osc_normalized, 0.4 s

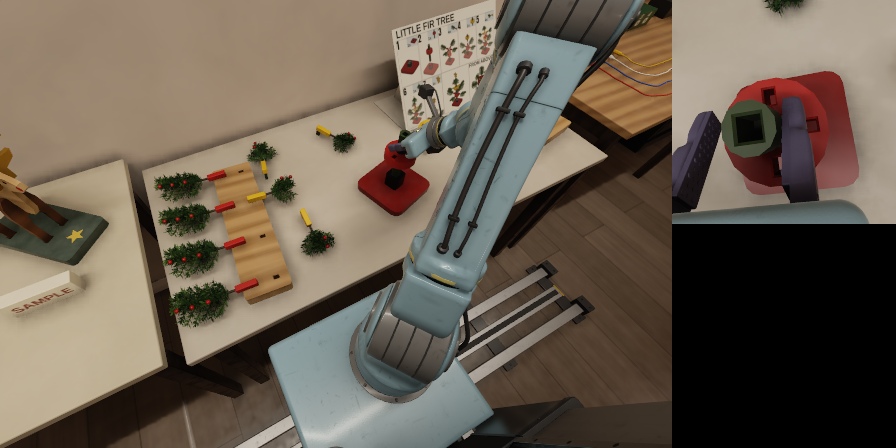R 458 -278 177, 74 23 -63, 30 -95 0, 45. Base. Camera 3 152 697, 49 -25 -83, -46 -89 0

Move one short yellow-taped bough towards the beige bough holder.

[-0.119, -0.085, 0.182, 0.000, 0.000, 0.000, -0.24, 0.000, 0.000, 0.000]
